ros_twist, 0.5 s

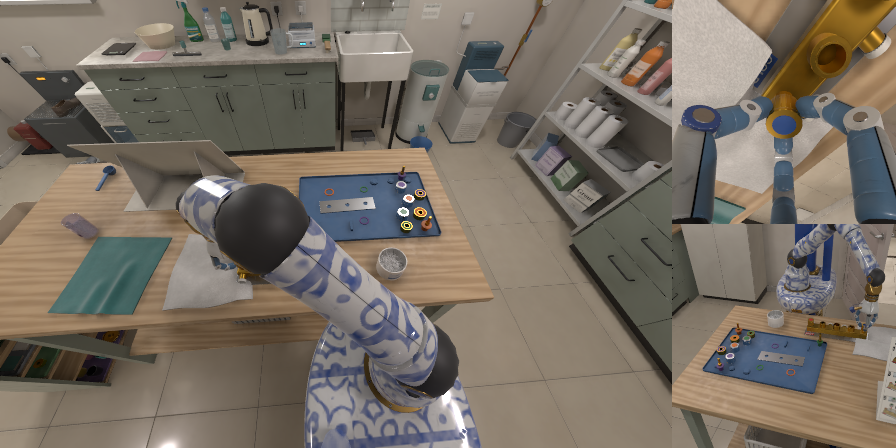R 360 406 952, 1 -2 -100, -99 -12 0, 24, tips 0 -20 145, 17 10 145, -18 10 144. Base. Head -4 54. Camera 13 146 1588, 59 -4 -81, -7 -100 0

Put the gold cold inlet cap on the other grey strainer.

twist: {linear: {x: 0.000, y: 0.001, z: -0.016}, angular: {x: 0.00, y: 0.00, z: 0.00}}
gripper: {position: 0.010}
thumb: {thumb_x: 0.000, thumb_y: 0.000, thumb_z: 0.000}
index: {index_x: 0.000, index_y: 0.000, index_z: 0.000}
middle: {middle_x: 0.000, middle_y: 0.000, middle_z: 0.000}
cmd_vel: {linear: {x: 0.000, y: 0.000}, angular: {z: 0.000}}
head: {pan: 0.00, tilt: 0.00}
